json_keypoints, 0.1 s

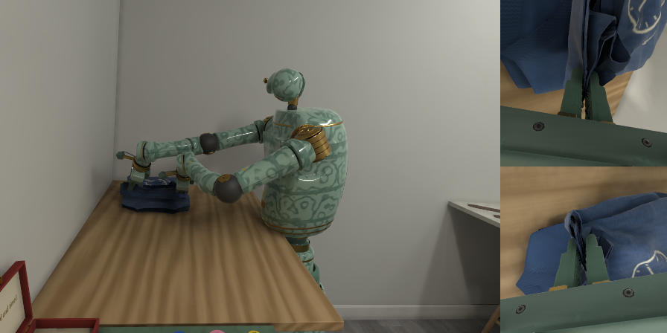R 679 -144 885, 30 -50 -81, -1 -85 52, 8. L 481 -137 886, 6 -72 -69, -1 -70 72, 6. Base. Camera 551 1437 1319, -22 -96 -19, -97 20 11
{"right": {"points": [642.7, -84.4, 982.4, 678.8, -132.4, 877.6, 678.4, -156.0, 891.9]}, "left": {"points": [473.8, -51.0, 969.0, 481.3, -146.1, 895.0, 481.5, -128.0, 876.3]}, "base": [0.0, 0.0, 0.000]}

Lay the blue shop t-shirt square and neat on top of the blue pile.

{"right": {"points": [642.7, -81.0, 977.1, 679.1, -130.5, 873.2, 678.8, -153.0, 887.2]}, "left": {"points": [473.5, -48.6, 963.7, 481.2, -143.9, 890.0, 481.4, -125.2, 870.8]}, "base": [0.0, 0.1, 0.000]}
